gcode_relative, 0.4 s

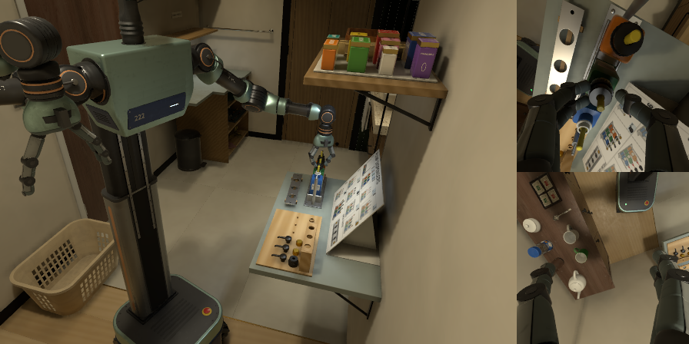R 331 -395 551, 0 0 -100, 0 100 0, 126, tips 0 -75 146, 12 74 147, -12 74 147. L 433 627 154, 0 0 -100, 77 64 0, 33, tips 0 26 146, 12 -24 146, -12 -25 146. Base. Camera 940 -649 882, -48 72 -51, 82 57 3

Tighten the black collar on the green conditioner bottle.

T2 G91 G1 X-1.4 Y0.6 Z2.7 A-0.1 B0.2 C28.6 S33.7
T2 M100 (index) 0.0 1.4 0.1
T2 M100 (middle) 0.0 2.6 0.1
